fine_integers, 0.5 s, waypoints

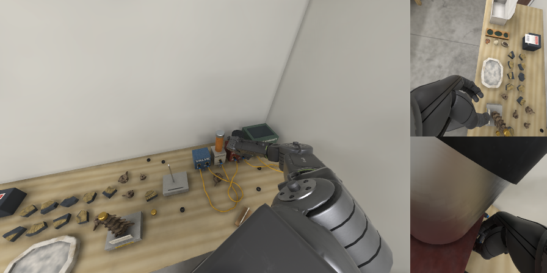R 415 -566 892, 13 -6 -99, -40 -92 0, 7, tips 10 31 104, 18 52 106, 4 51 105, -9 36 47, -18 35 43. L 365 362 1234, 54 -62 -57, 10 -62 78, 30, tips 12 -18 104, 20 -60 105, 5 -61 105, -8 -34 55, -18 -33 50. Base. Head -36 43. Camera 111 -48 1578, 59 -43 -68, -59 -80 0
41474,-56563,89174,30386,-6370,2233,707,1031,3140,10356,1816,5159,10621,393,5056,10484,-863,3634,4692,-1824,3544,4303,36491,36194,123406,21967,4212,5821,2963,1239,-1831,10404,2006,-6043,10512,504,-6065,10545,-822,-3424,5513,-1823,-3296,4969,0,0,0,-6352,7510

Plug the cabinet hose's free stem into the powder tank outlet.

41160,-56741,89181,30503,-6133,2256,0,1805,6666,8199,1618,2801,9536,405,3186,9511,-872,3654,4657,-1764,3450,4284,36784,36117,123337,21978,4228,5787,2976,1219,-1779,10410,2008,-6039,10514,507,-6060,10548,-822,-3424,5526,-1790,-3298,4908,29,-1,15,-6216,7510
